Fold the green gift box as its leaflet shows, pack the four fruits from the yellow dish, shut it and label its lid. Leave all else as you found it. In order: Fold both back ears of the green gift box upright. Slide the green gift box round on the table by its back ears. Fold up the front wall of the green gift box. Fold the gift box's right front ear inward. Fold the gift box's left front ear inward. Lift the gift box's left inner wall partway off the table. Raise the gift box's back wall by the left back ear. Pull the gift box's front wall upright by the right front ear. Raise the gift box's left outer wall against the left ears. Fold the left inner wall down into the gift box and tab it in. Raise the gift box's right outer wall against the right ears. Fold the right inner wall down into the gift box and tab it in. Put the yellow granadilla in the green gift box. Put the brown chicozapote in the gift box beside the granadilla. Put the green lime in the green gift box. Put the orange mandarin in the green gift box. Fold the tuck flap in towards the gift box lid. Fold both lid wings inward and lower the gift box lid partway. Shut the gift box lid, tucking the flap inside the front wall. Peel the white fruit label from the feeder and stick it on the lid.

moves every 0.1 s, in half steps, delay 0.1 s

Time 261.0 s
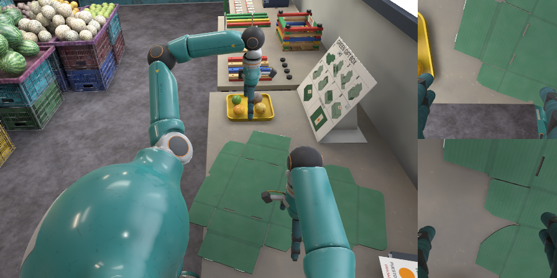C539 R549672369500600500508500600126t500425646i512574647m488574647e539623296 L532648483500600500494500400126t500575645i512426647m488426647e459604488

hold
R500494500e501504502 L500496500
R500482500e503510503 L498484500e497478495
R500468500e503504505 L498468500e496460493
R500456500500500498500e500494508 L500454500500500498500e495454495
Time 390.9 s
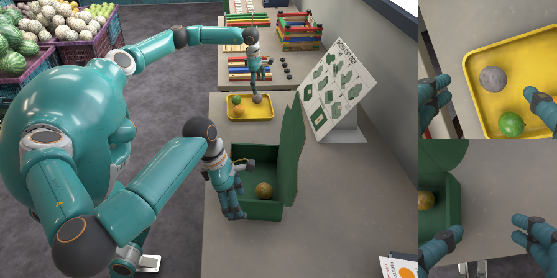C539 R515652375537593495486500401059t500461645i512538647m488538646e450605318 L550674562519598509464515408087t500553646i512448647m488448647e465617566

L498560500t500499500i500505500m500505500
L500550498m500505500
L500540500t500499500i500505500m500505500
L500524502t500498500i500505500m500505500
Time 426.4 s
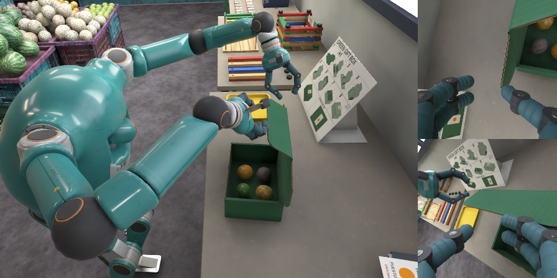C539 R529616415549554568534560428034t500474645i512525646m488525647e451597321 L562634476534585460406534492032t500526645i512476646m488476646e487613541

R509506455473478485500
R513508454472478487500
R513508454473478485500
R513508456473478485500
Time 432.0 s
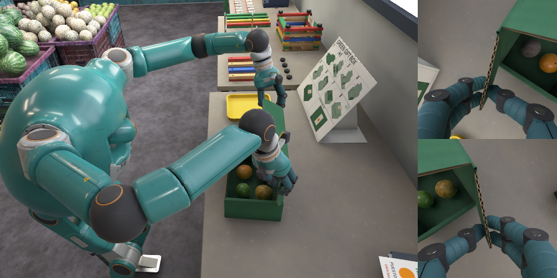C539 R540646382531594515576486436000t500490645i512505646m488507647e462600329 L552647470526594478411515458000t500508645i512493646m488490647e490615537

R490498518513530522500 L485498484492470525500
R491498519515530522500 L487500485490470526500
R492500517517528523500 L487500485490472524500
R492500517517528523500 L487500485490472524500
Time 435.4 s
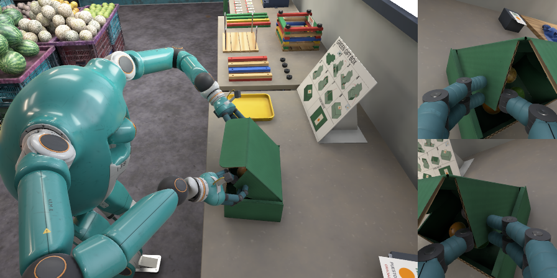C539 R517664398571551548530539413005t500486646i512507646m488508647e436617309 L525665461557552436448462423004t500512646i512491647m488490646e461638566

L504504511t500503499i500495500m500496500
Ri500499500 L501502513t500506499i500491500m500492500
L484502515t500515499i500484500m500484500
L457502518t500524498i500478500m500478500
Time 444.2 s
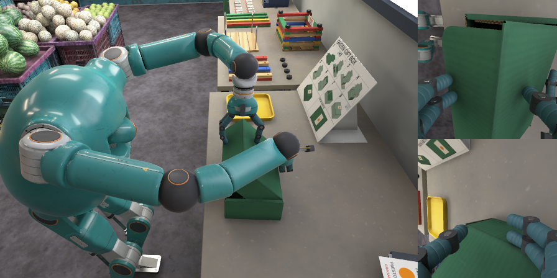C539 R556670438519573566507566425047t500467645i512532647m488532647e481623361 L521654441498599487600501493082t500551646i512450646m488454647e496604517

L496516499498500475500t500495500i500506500m500506500
L498516501498500475500t500496500
L498518500498500475500t500495500i500505501m500505500
L498518500498500475500t500495500i500505501m500504500
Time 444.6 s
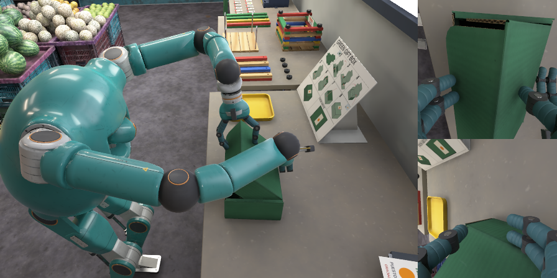C539 R556670438519573566507566425047t500467645i512532647m488532647e481623361 L520658441517597486598481493074t500547645i512454646m488457647e495604522

L498516500498500475500t500495500i500505500m500505500
L500516500497500477500t500495500i500505500m500505500
L500516500497500477500t500494500i500505500m500505500
L502516500498498475500t500494500i500505500m500505500
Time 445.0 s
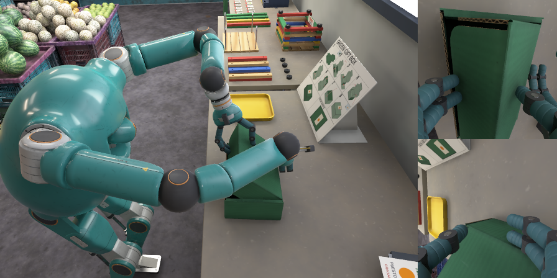C539 R556670438519573566507566425047t500467645i512532647m488532647e481623362 L520661441535592484593464493066t500543646i512458646m488461646e494605524

L502512499497498477500i500505500m500505500e500502500
L502512499499500479500t500495500i500506500m500506500
L502512499499500479500t500494500
L502514500500500484500t500494499i500504500m500505500
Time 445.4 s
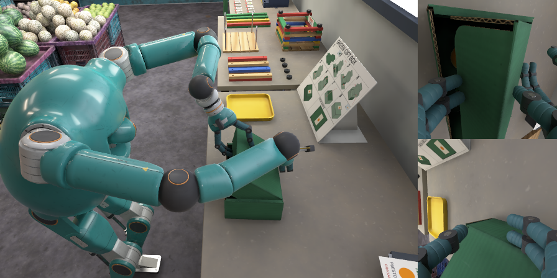C539 R556670438519573566507566425047t500467645i512532647m488532647e481623362 L520663441550585483586449493059t500540646i512462646m488465646e494606525

L506518499501500502500t500493499i500504500
L510522500503498523500i500505500m500504500
L510522500503498531500
L508518500503500531500m500505499
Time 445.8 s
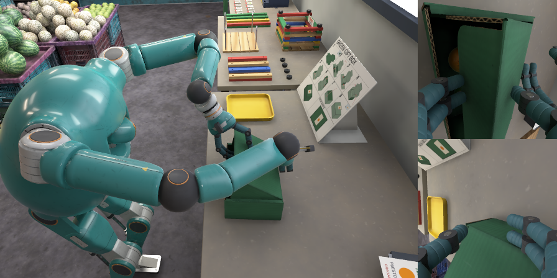C539 R556670438519573566507566425047t500467645i512532647m488532647e481623362 L521666441549585483586449493054t500537645i512464647m488466647e494608525

L506514499503500531500t500497500
L504512501502500527500t500499500i500502499m500504499
L502510500502500517500m500503500
Lt500501501i500501500m500503500
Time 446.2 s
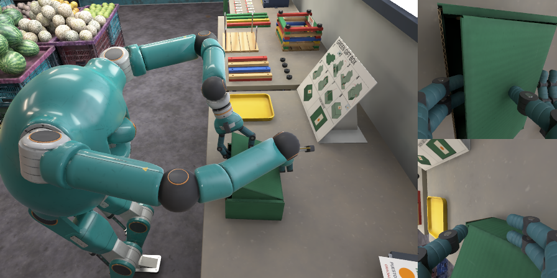C539 R556670438519573566507566425048t500467645i512532647m488532647e481623362 L521668441531594484594467493052t500535645i512465647m488466647e495608524

L504506501501500504500t500501501i500501500
Lm500503499
hold
Li500502500
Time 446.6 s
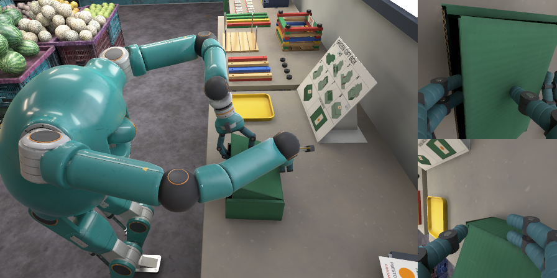C539 R556670438519573566507566425048t500467645i512532647m488532647e481623362 L520669441529594484595470492055t500536645i512463647m488464647e495609524

R500498498t500502500i500497500m500497500 Lm500506499
R506476475498500500500t500511500i500489500m500489500 L500506502501500506500i500501500m500503500
R511450445498498500500t500504499i500497499m500497499 L495508503502502509500i500500499m500499500
R503448418493496494500t500510498i500492498m500492498 L489512504503502513500t500501500i500499500m500498500
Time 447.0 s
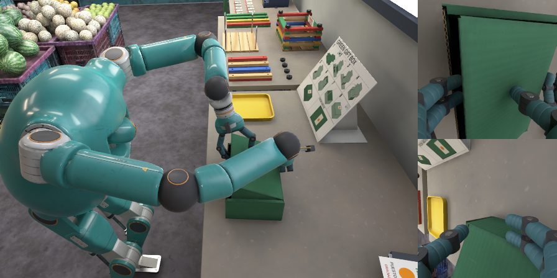C539 R556668436519573566507566425041t500470645i512528647m488529647e481622361 L520669441528595484595471492057t500537645i512462647m488463647e495609524

R488464405486492490500t500516495i500488496m500488496 L485516503503500515500t500502500i500498500m500498500
R479472398482490490500t500503501i500497501m500496501 L487516503502500517500t500502500i500497500m500497500e501500496
R477476400482490488500t500499501i500501501m500500501 L489514502502500517500t500508500i500491500m500491500e501500496
R476478402482490488500t500504500i500496500m500496500 L491514502502500517500t500507500i500493500
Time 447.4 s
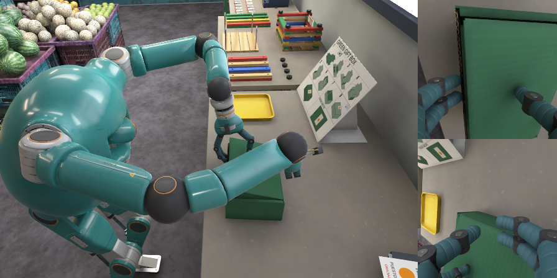C539 R555659416520577560515558420018t500483643i512518644m488518645e476615348 L517671441520597485597479491066t500543645i512459647m488460647e495609523

R474480401480490489500t500497501i500501501m500501501 L496518501502500517500t500506500
R472482409478490487500 L500518502501500515500t500504500
R469486421477488484500e459470447 L500516502501500513500t500503500
R465492432475486484500e460470453 L500514502
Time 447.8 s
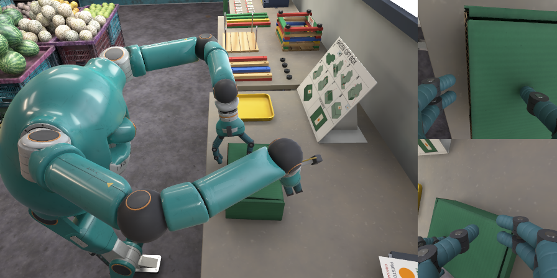C539 R549654395524583550526544414023t500480645i512520646m488520646e467610334 L516674441509598485599489491080t500550645i512453647m488453647e495611522

R461496437471484483500 L502512500t500501500
R460496441471484483500
R458500443471486483500 Lt500500501
R460498443471486483500 Lt500499501
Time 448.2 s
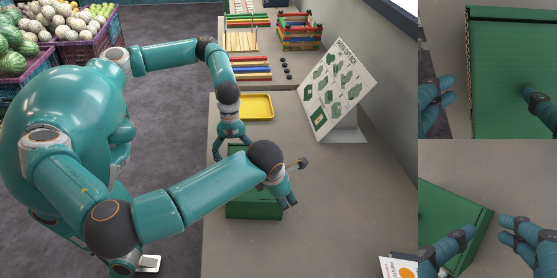C539 R541653381530588536540522411026t500478645i512521647m488521647e458604324 L516675441507599486599491491081t500551645i512453647m488453647e495612522

R462498444471484483500
R476498461480490487500 Lt500499500
R490500483 Lt500499500
Lt500498500
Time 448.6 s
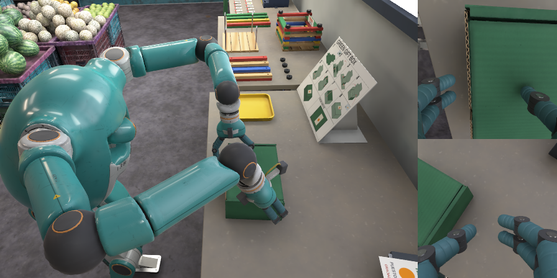C539 R533652370538590522550500413026t500478645i512521647m488521647e448601317 L516675441508599486599491491080t500550646i512453647m488453647e495612522

hold
hold
hold
R525506491489494493500 L498482501496512499500t500494501i500505500m500504500
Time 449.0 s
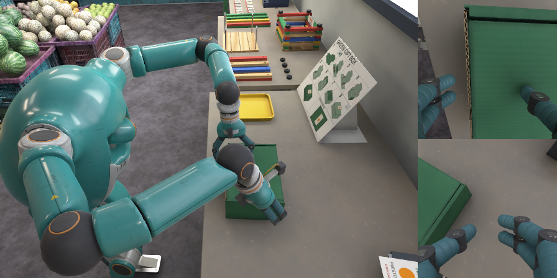C539 R533652369538590522550500413026t500478645i512521647m488521647e447601317 L516675441508599486599491491080t500550645i512453647m488453647e495612522

R547510482477486486500 L497460503492526492500t500494500
R555512478472484481500 L503450503487532487500t500496500
R555512478472486481500 L505458505487532487500t500498500i500505500m500504500
R555512478472486481500e523502518 L507470506487532487500t500498500i500505500m500504500
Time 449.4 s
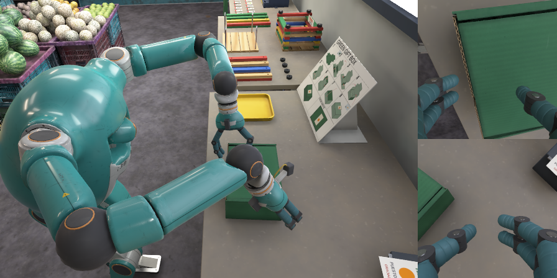C539 R542655365546588511557480420026t500478645i512521647m488521647e451602319 L516667442511597477595483474070t500544646i512457647m488456647e494610527

R555512478472486481500e523504518 L511484507487532485500t500496500i500505500m500505500
R555512478472486481500e517506514 L515492508487530485500t500496500i500505500m500505500
R553514476472486481500 L517496508487530487500t500495500i500505500m500505500
R555510476474484481500 L517494508487532487500t500495500i500505500m500505500
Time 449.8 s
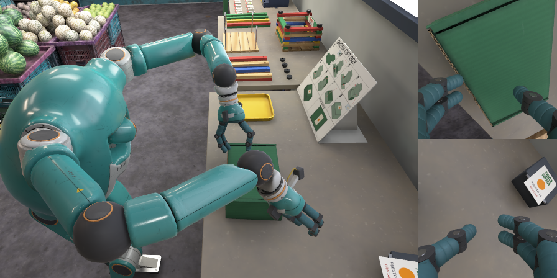C539 R554657360557582498561457433026t500478645i512521647m488521647e456603323 L519664443515592465584469455061t500541646i512463647m488462647e491610534

R553514476474486481500 L514496510489532485500t500495500i500505500m500505500
R553514476472486481500 L514496510487532485500t500495500i500505500m500506500
R553514478472486481500 L515496508487532485500t500495500i500505500m500506500
R555514476472486481500 L517496508487532485500t500495500i500506500m500506500
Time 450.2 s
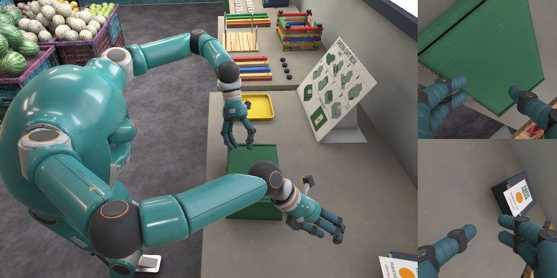C539 R566659354568573489560437451026t500478645i512521647m488521647e460606326 L522663444515587453568456441049t500535646i512469647m488468647e487612541

R555514476472484481500 L517496508487532485500t500495500i500506500m500506500
R553514476474484481500 L514498510487530487500t500495500i500506500m500506500
R553512476474486479500 L515496508487532487500t500494500i500506500m500506500
R553514476472486479500 L517496508487532485500t500494500i500506500m500506500
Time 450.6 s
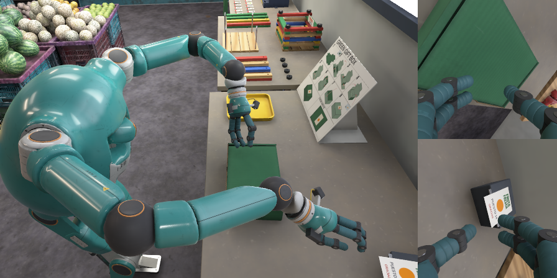C539 R578662349579560484555421473026t500478645i512521647m488521647e464611330 L525662446511580441547444432036t500529646i512476647m488475647e484616546

R551514477474486481500 L517498508487532485500t500494500i500506500m500506500e494514509
R532510485484492490500 L515496508487532485500t500494500i500506500m500507500
R509502496495498497500 L515496508487532485500t500494500i500506500m500507500
R500496500 L515496508487532485500t500494500i500506500m500507500
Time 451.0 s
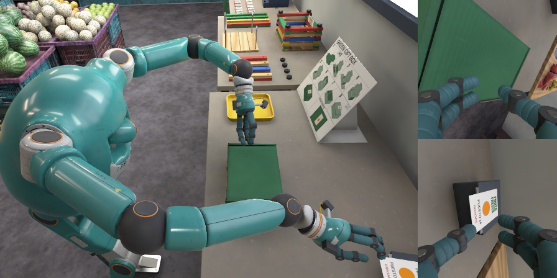C539 R587664345585549482548413490026t500478645i512521647m488521647e468617334 L529661447505573432524433430021t500521646i512483647m488482647e483620548

L515496508487532485500t500494500i500506500m500507500
L517496508487532487500t500494500i500506500m500507500
L515498506487530487500t500494500i500506500m500507500
L509498504492518490500t500494500i500506500m500507499
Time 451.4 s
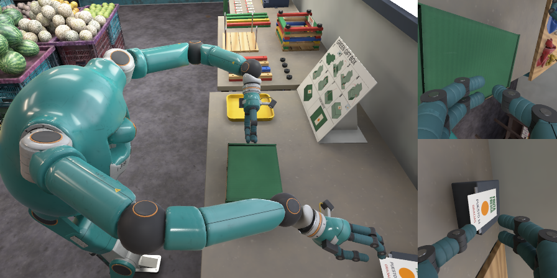C539 R587664345585549482548413490026t500478645i512521647m488521647e468617334 L532660449496566425500425434006t500514646i512490647m488490647e483625547

Lt500494500i500505500
Lt500494499
L500500500500500500500t500497499i500504499m500503499
Lt500493496i500507496m500507497
Lt500488494i500511495m500510495
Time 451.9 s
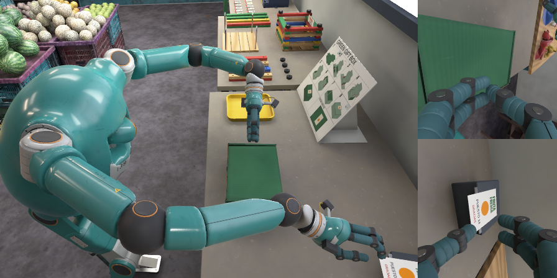C539 R587664345585549482548413490026t500478645i512521647m488521647e468617334 L532659449493564424494424436000t500507645i512496647m488496647e483627546

R500502500t500501500i500498500m500498500 Lt500489495i500509496m500509496
R507530497t500504500i500495500m500495500 Lt500497499i500503499m500503499
R517568496i500495500m500495500 Lt500500501i500501500m500501500
R526576494500502500500t500504500i500495500m500494500 Lt500499500i500501500m500501500
R534552494t500504500i500495500m500494500 Lt500499500i500501500m500501500
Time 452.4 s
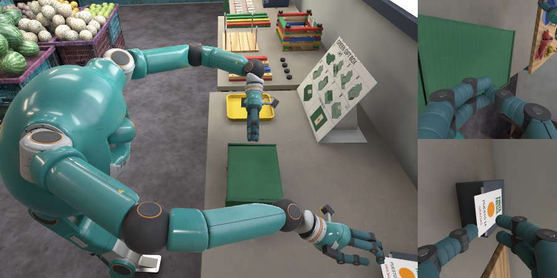C539 R588671345585549482548413490019t500481645i512517647m488517647e469621337 L532659449494564424494424436000t500506645i512498646m488497646e483627546

R537528492t500504500i500495500m500494500 Li500500499m500500499
R532512493t500504500i500495500m500494500 Lm500501499
R526502494t500504501i500495500m500494500
R519500496t500504501i500495500m500499500 Lt500498499i500502500
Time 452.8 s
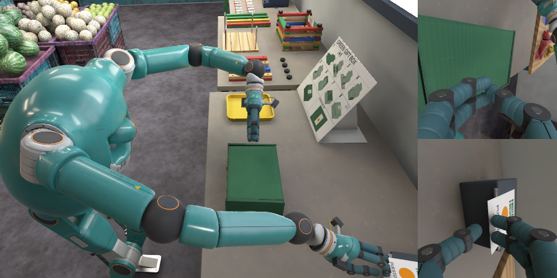C539 R596678343585549482548413489009t500485645i512512647m488511647e475627347 L532659449494565424494424436000t500506645i512496646m488497646e483627546

Rt500505500i500495500
R504504499t500506500i500499500
Rt500502499i500499499m500498499 Lt500499499
Rt500503498i500496498m500495498 Li500501499
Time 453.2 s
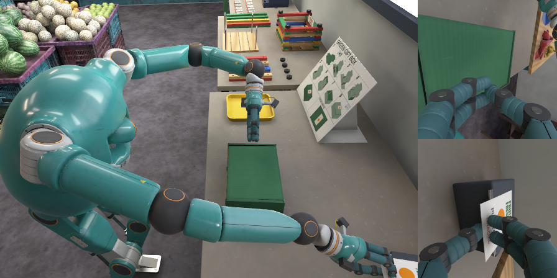C539 R598678343585549482547413490001t500490646i512508647m488510647e477628352 L532659449494564424494424436000t500505645i512497647m488497646e483627546

Rt500506496i500493497m500493497
Rt500507497 Lt500498499i500502499
Rt500507497i500493498m500493498 Lm500502499
hold
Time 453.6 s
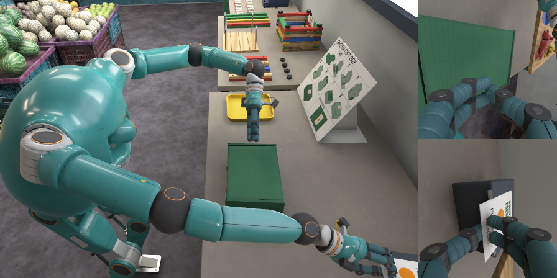C539 R599678342586548482547413490000t500492645i512508646m488508646e477628352 L532659449493564424494424436000t500506645i512497646m488497646e483627546

hold
R498504500
hold
hold
R498498500
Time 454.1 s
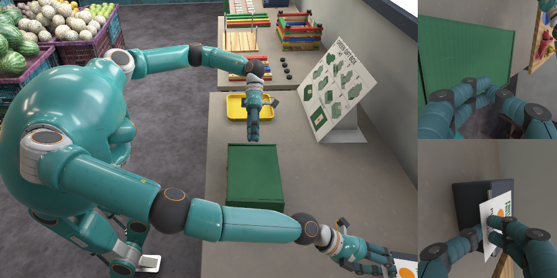C539 R599677342586548482547412490000t500491645i512507646m488508647e477628352 L532659449493564424494424436000t500506645i512497646m488497646e483627546

R498494500
R498488500
R498482500
R496476501
